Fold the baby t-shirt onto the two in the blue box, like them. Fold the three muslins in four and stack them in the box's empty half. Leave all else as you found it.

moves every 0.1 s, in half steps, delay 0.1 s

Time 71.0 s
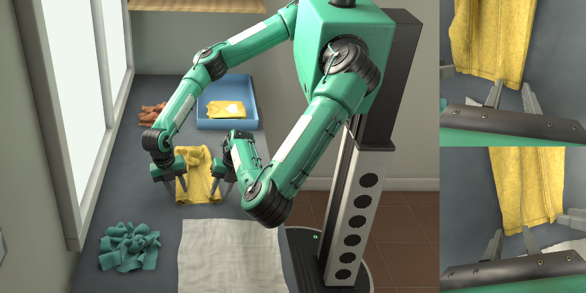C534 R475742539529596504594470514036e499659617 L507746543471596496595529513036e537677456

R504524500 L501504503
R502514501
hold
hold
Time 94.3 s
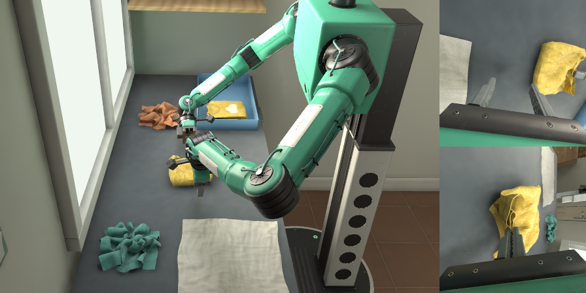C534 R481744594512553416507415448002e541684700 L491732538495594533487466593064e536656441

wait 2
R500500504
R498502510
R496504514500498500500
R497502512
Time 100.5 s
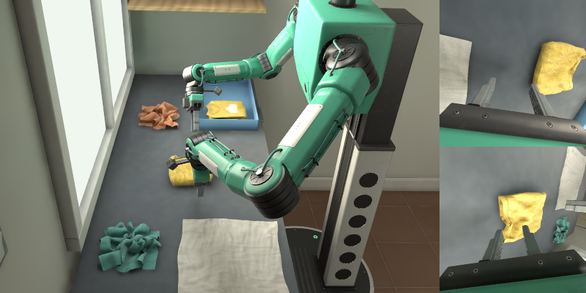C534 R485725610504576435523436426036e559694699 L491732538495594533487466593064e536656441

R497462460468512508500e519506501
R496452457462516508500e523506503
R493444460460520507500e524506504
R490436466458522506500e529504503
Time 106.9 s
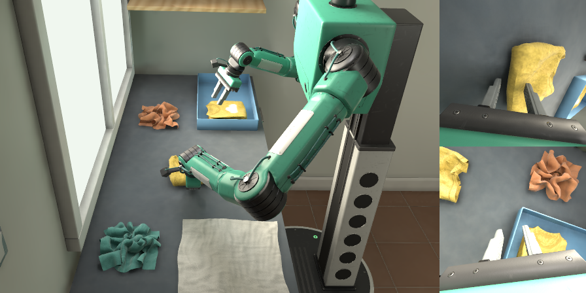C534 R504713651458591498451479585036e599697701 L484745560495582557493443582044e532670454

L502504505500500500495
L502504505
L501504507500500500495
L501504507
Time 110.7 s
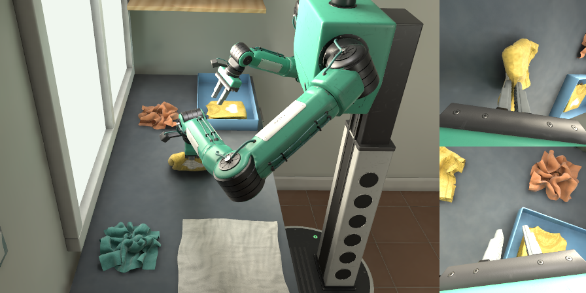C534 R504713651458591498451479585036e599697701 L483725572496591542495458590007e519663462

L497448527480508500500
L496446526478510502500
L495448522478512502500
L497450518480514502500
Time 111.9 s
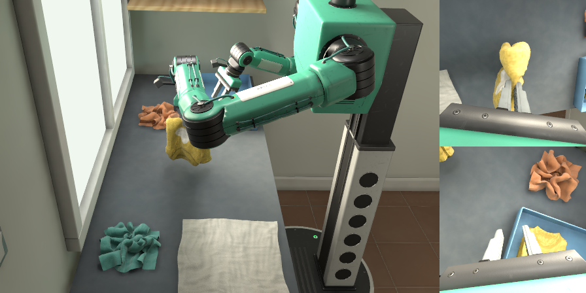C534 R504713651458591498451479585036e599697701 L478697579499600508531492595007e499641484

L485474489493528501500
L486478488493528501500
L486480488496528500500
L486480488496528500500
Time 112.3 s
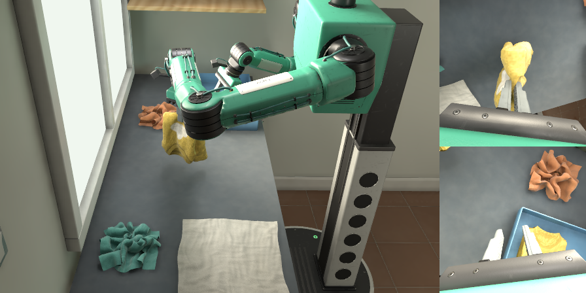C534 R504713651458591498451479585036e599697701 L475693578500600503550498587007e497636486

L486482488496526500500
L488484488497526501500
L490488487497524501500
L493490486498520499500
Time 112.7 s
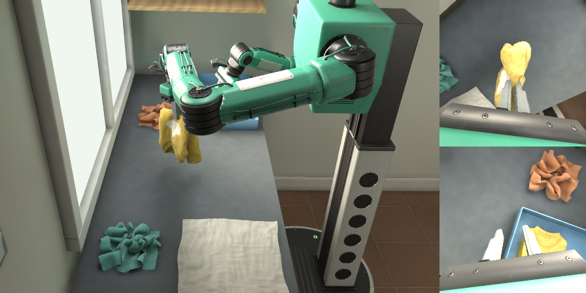C534 R504713651458591498451479585036e599697701 L471689575500600500566500575007e497633486

L495494491500512500500
L500496496
hold
hold
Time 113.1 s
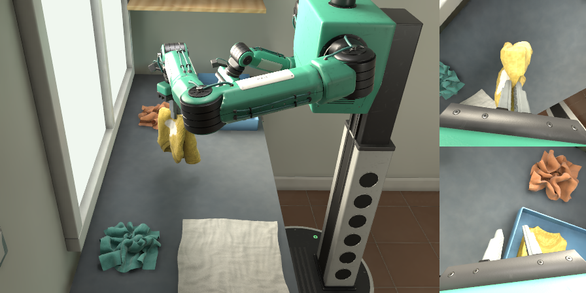C534 R504713651458591498451479585036e599697701 L470688574500600500572500570006e497632485

hold
hold
L502498496
hold
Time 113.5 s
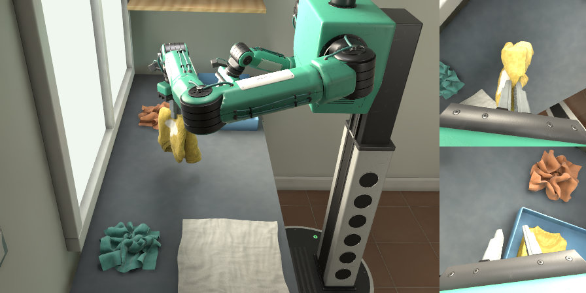C534 R504713651458591498451479585036e599697701 L470688574500600500572500570006e497632485

hold
hold
hold
hold
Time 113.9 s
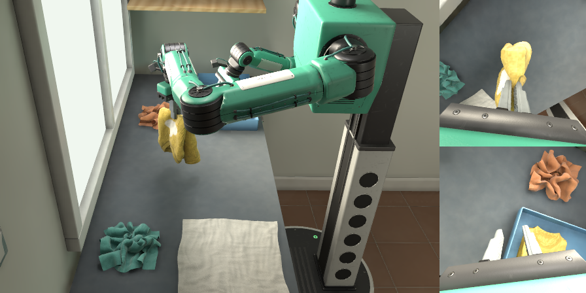C534 R504713651458591498451479585036e599697701 L470688574500600500572500570006e497632485

hold
hold
hold
hold
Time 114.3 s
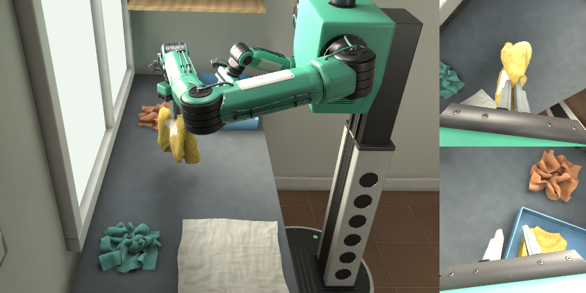C534 R504713651458591498451479585036e599697701 L470688574500600500572500570006e497632485

hold
hold
hold
hold
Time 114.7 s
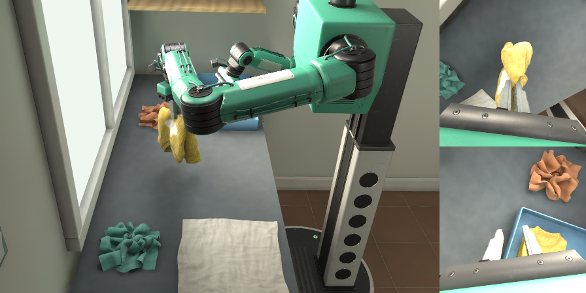C534 R504713651458591498451479585036e599697701 L470688574500600500572500570006e497632485

hold
hold
hold
hold
hold
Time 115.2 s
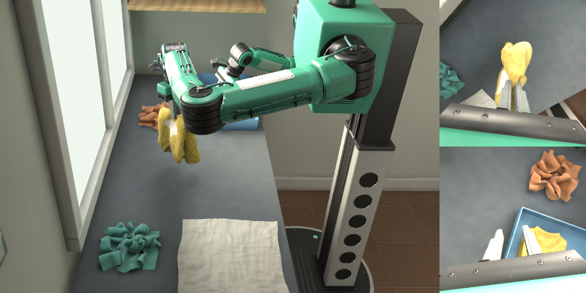C534 R504713651458591498451479585036e599697701 L470688574500600500572500570006e497632485

hold
hold
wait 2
B500499496
B501495485
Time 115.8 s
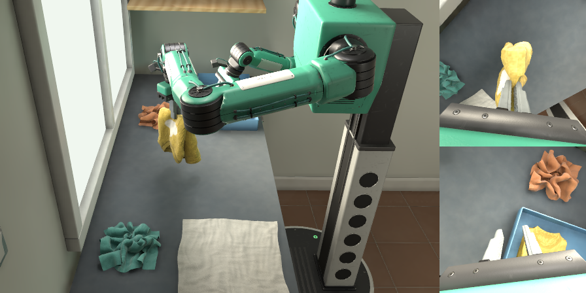C534 R504713651458591498451479585036e599697701 L470688574500600500572500570006e497632485

B503491472
B504487460
B504484448
B504481439
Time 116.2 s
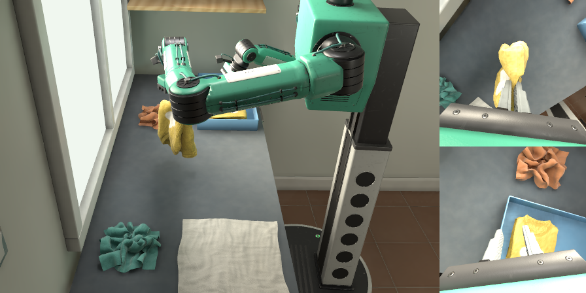C534 R510713665458591503460478589036e607697704 L469688591500600500578500563006e489632497

B505479432
B505477427
B505476425
B505476426
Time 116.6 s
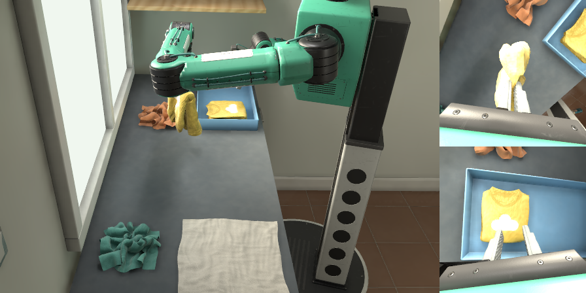C534 R528713692459591511479479595036e630697710 L473688629500600500589500545006e473632531

B505478428
B505479433
B504482441
B504485451
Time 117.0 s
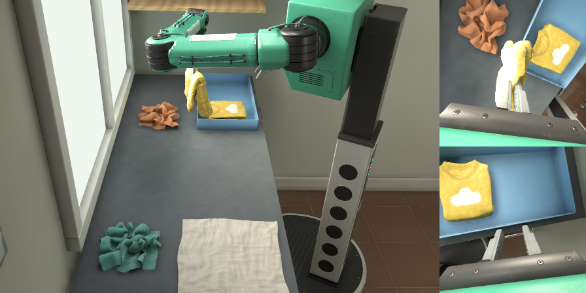C534 R551713716462591520499479598036e656697712 L484688666500600500597500525006e464632571

B503488463
B502492475
B501496488
hold
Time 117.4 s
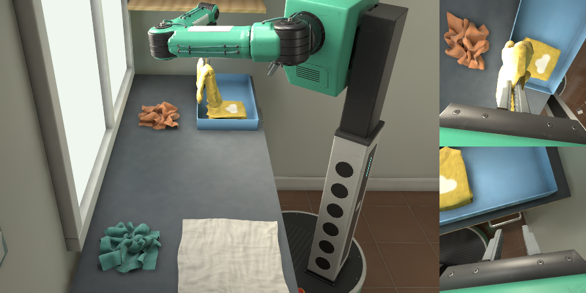C534 R564713726464591523509479597036e670697711 L492688682500600500599500515006e462632593

hold
hold
hold
hold
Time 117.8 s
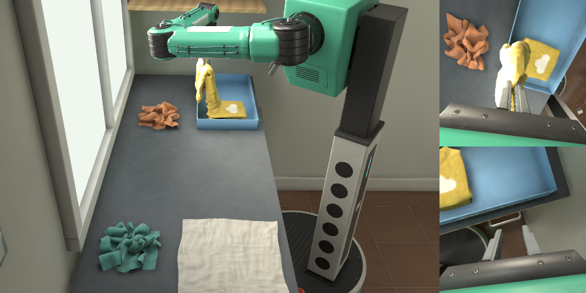C534 R564713725464591523509479597036e671697710 L492688682500600500599500515006e462632594

L501498498
hold
hold
hold
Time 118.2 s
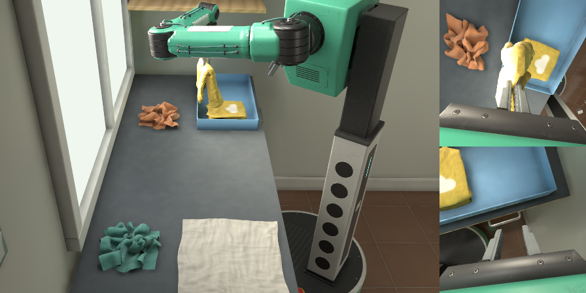C534 R564713726464591523509479597036e671697710 L492688682500600500599500515006e462632594

hold
hold
hold
hold
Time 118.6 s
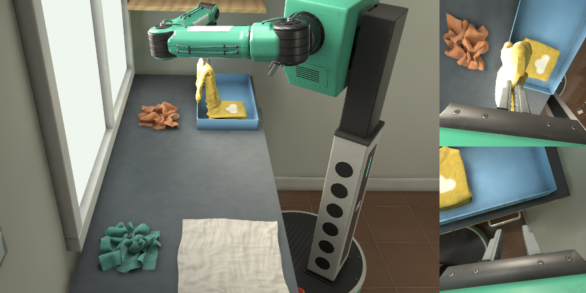C534 R564713726465591523509479597036e671697711 L492688682500600500599500515006e462632594

hold
hold
hold
hold
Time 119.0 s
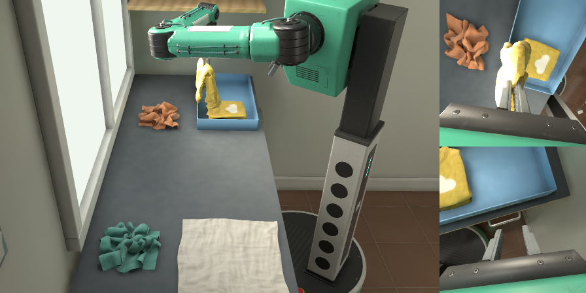C534 R564713726464591523509479597036e671697711 L492688682500600500599500515006e462632594

hold
hold
hold
hold
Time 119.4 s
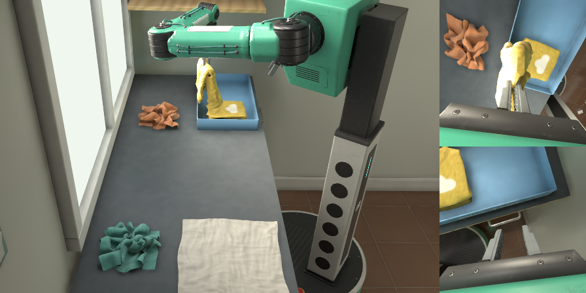C534 R564713726464591523509479597036e671697711 L492688682500600500599500515006e462632594

hold
hold
hold
hold
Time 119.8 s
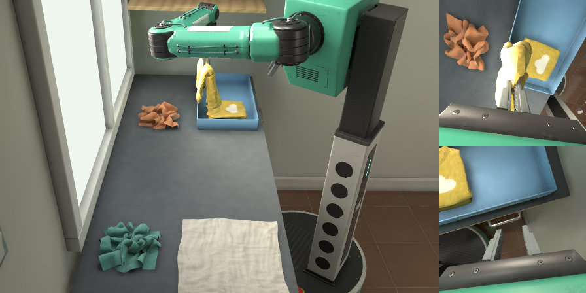C534 R564713726464591523509479597036e671697711 L492688682500600500599500515006e462632594

hold
L498500499501502509500
L495500502499504519500
L496500505499506523500
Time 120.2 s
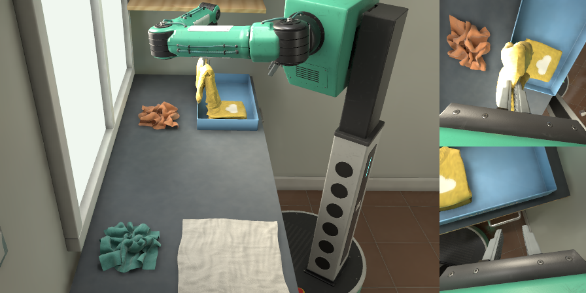C534 R564713725465591523509479597036e671697711 L492689682495600500599505514006e462631594

L496502505499506523500
L497504503498506525500
L497504503497508527500
L496504505497508527500
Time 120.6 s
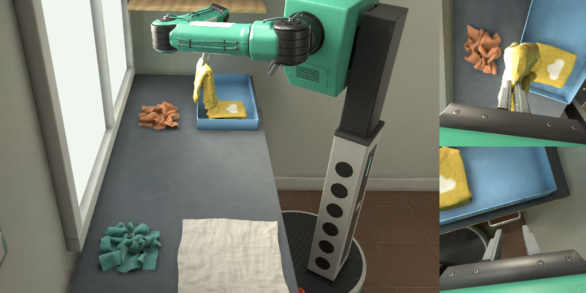C534 R564713726465591523509479597036e671697711 L491690684477597499597523510006e464628600

L496506505498506525500
L499508502499504523500
L499510502497504523500
L500510500498504521500
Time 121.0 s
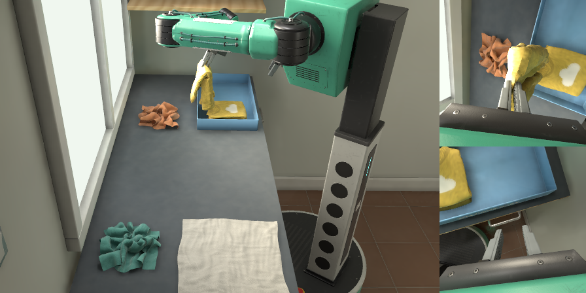C534 R564713726465591523509479597036e671697711 L490692685459591499591541505006e466626606

L502512501499502519500
L507516499500500515500
L516518498499500513500
L525522497500500511500
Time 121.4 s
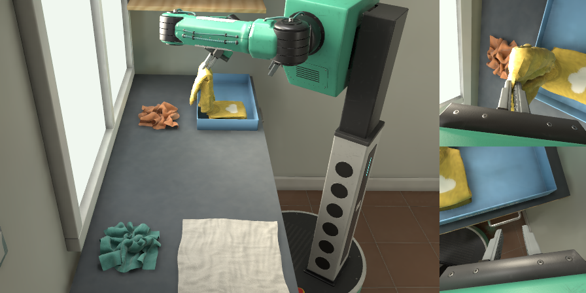C534 R564713726465591523509479597036e671697710 L491695685448585498585552504006e469627611

L533524499500500511500e518512529
L540524497501500509500e521512533
L542522498501500509500
L544522499499500508500
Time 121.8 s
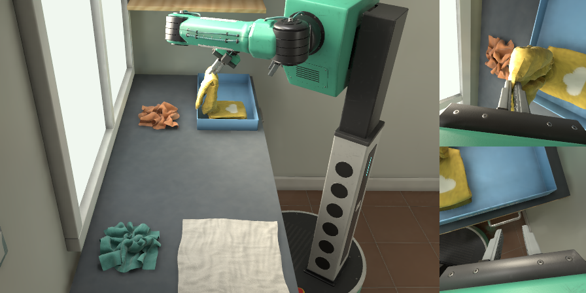C534 R564713726465591523509479597036e671697710 L498701686442581498581559504006e473629618

L546522500500500506500
L548522498500500506500e530506538
L548522498500500506500e536490548
L543522501501500507500e536498543
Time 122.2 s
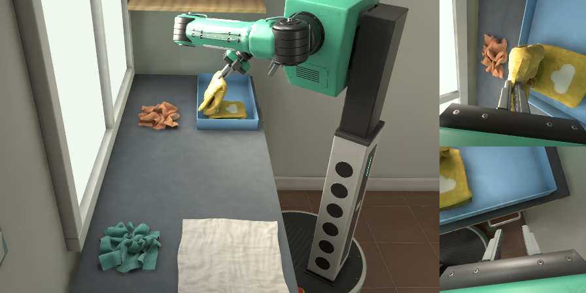C534 R564713726465591523509479597036e671697711 L508706686437578497578563503006e479633625

L539524499501500507500
L536526498500500506500
L533524499500500506500
L533526499500502504500
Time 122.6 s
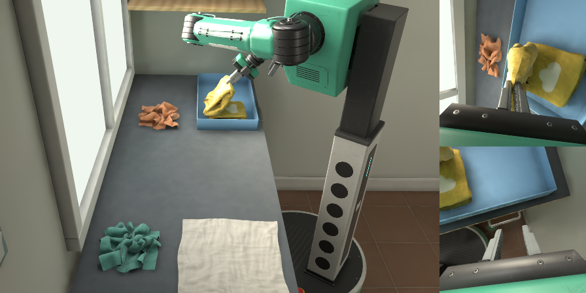C534 R564713726465591523509479597036e670697711 L516712686433574497574567503006e486635633

L531528498500502504500
L529528497500500506500
L527530498500500506500
L524530499500500504500
